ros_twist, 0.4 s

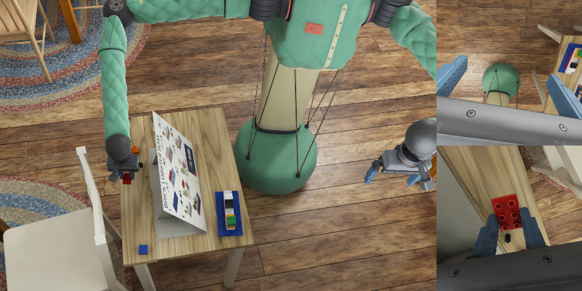R 641 -738 114, 0 0 -100, 3 -100 0, 31. L 836 77 524, 0 0 -100, 0 -100 0, 110. Base. Camera 1369 -428 1467, -55 2 -84, -3 100 5

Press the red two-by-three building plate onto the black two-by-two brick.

right_twist: {linear: {x: 0.066, y: 0.064, z: 0.258}, angular: {x: -0.01, y: 0.01, z: 0.08}}
right_gripper: {position: 0.000}
left_twist: {linear: {x: 0.001, y: 0.000, z: -0.001}, angular: {x: 0.00, y: 0.00, z: 0.00}}
left_gripper: {position: 0.110}
cmd_vel: {linear: {x: 0.000, y: 0.000}, angular: {z: 0.002}}
